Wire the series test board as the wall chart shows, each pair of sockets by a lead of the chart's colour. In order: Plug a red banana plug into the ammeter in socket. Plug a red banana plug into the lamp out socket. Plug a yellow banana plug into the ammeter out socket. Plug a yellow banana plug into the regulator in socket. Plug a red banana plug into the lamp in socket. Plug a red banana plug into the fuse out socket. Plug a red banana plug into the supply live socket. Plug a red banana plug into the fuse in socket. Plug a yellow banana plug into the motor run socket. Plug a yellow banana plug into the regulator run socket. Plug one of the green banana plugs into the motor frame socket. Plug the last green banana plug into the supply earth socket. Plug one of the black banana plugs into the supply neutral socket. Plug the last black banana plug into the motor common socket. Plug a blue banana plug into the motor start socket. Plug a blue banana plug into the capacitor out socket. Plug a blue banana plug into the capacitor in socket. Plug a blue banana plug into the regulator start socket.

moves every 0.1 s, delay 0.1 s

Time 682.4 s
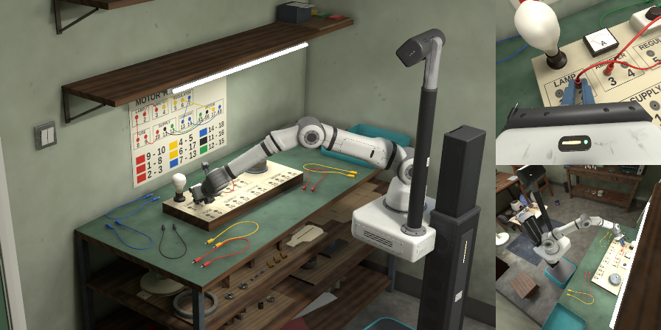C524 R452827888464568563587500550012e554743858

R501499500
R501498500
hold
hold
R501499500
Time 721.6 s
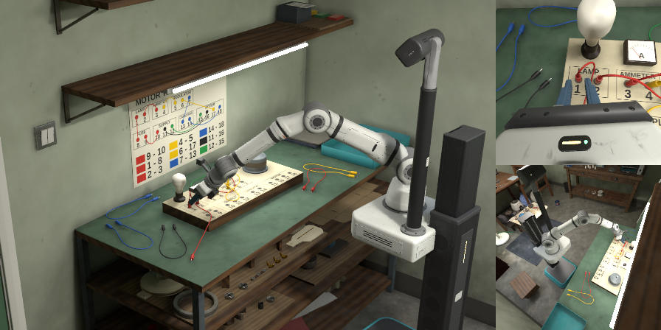C524 R449821877445577533550499586024e561728862

R520462480495504500500
R516468475491508500500
R509480469484513499500
R504490461477517498500
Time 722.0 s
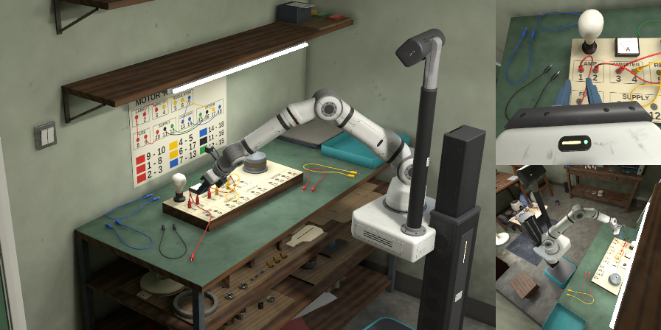C524 R457807870446578531555505583028e569716859

R498503452469522497500
R495513445463526495500
R493519441459527492500
R493520440457526491500
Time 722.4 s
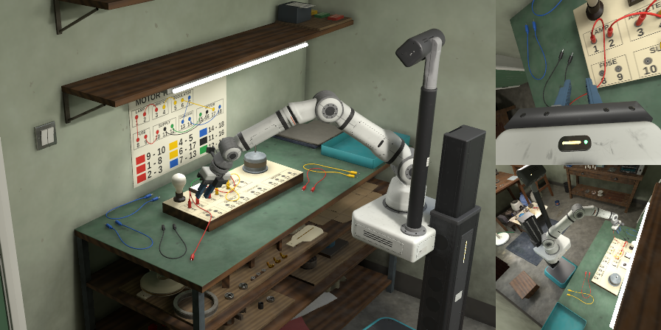C524 R457807851457589511577530556028e568718856

R492519439456525489500
R492517438456523487500
R492517440456520485500
R492518444458518486500
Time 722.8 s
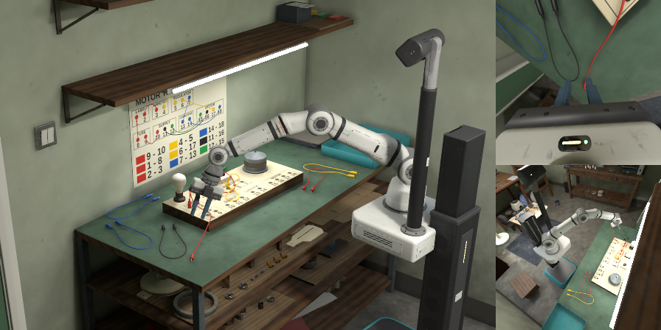C524 R455813829468591475593535509028e560731855

R493521454464515487500
R494524463471511489500
R496525475479507493500
R498524486487504496500
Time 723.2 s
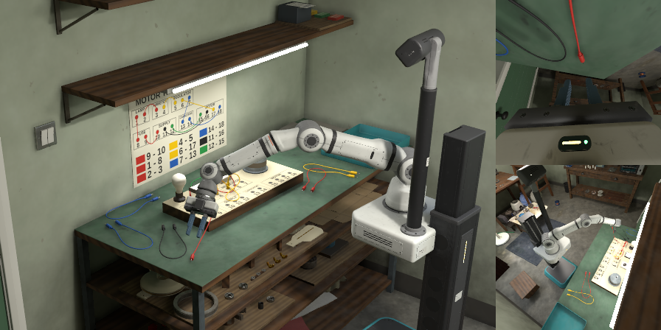C524 R452822806475571434596507471028e553747855

R499519494
R500514498498501500500
R500507500
hold
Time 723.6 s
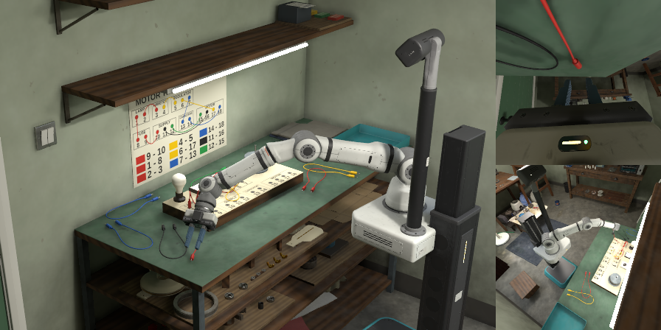C524 R452830802475564428595500467028e551755855

hold
R500500500
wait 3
R500503500500500500503
R500506500
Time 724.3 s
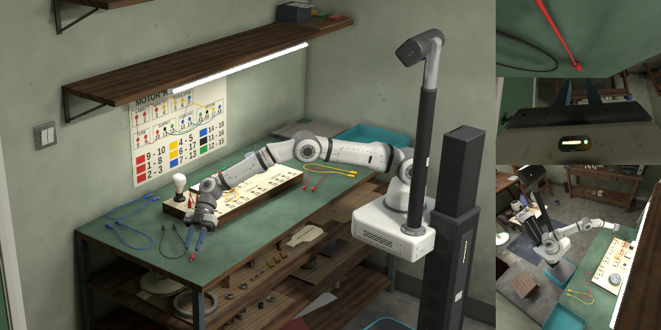C524 R452831802474564427594500467028e551755855

R500510500501500499500
R500512501
R500513500
R500513500
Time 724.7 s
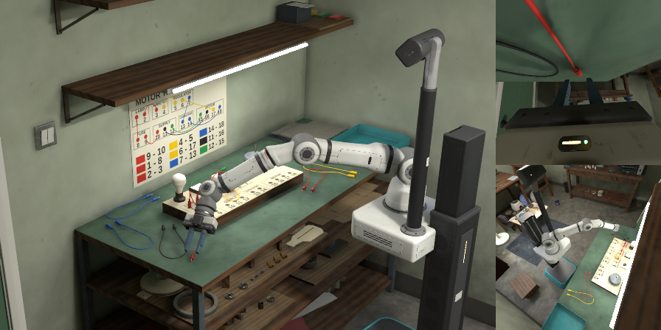C524 R452834802475565428594500467031e550758855

R500510500
R500506500
hold
hold
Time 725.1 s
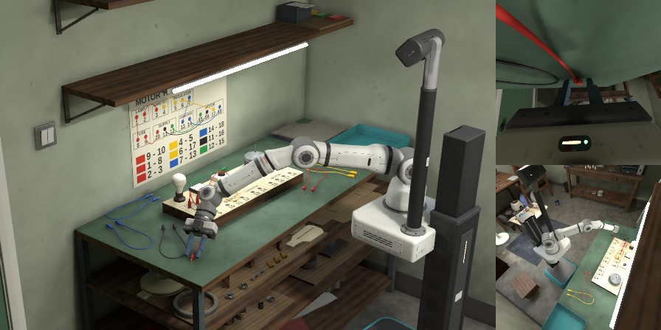C524 R452839802475565428594500467031e550761855

R501500500500500500469
hold
R500500500
hold
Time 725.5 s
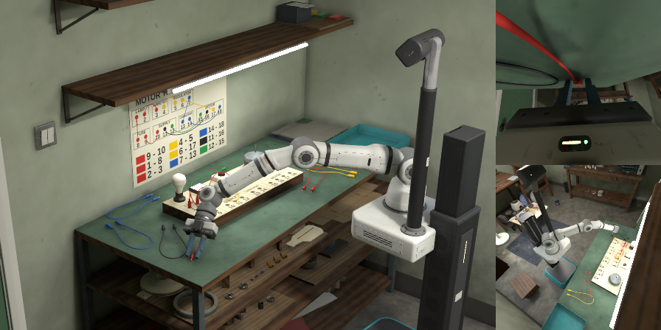C524 R452839802475565428594500467026e550761855

hold
hold
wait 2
R500495500
R500489500
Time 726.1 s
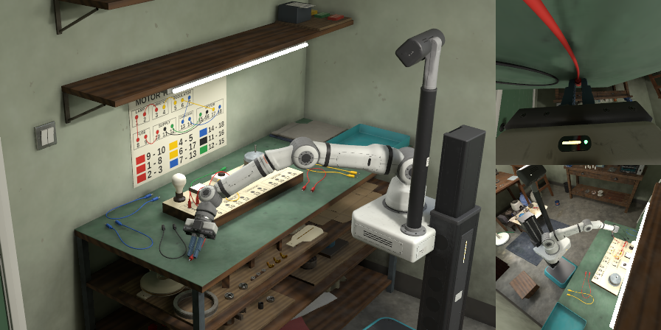C524 R452839802475565428594500467011e550761855

R501480501
R501473503503499501500
R503467510509496504500
R505465518516494507500
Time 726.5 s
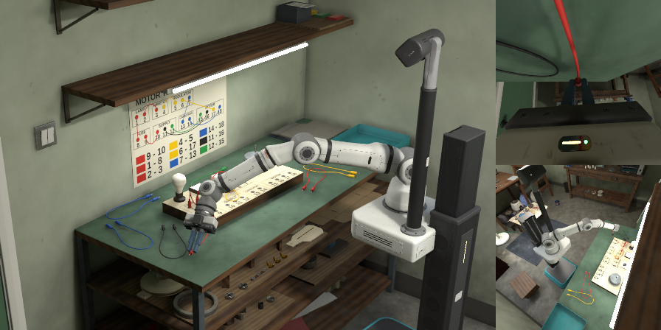C524 R452832802475565429594501467011e551755855

R507468529524490510500
R509472539532486514500
R510477548540481516500
R512478554544477518500
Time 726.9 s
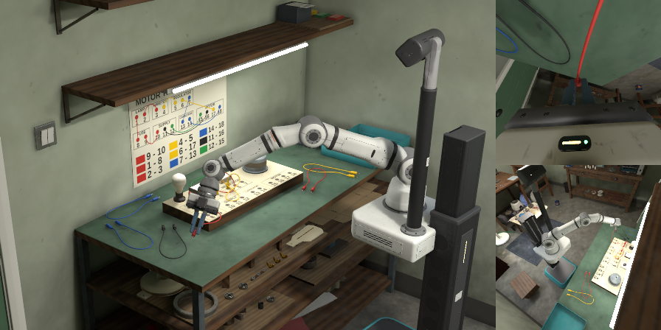C524 R454820811473578444596519480011e557738855

R511479557546473517500
R511479558546471516500
R511478557545469514500
R511477555543468511500
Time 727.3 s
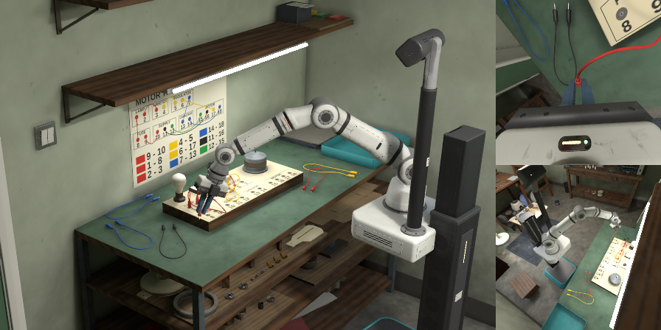C524 R458812833462591485586540531011e566721854

R510481550539470509500
R509488544534472506500
R507500535527477504500
R505512526520483502500
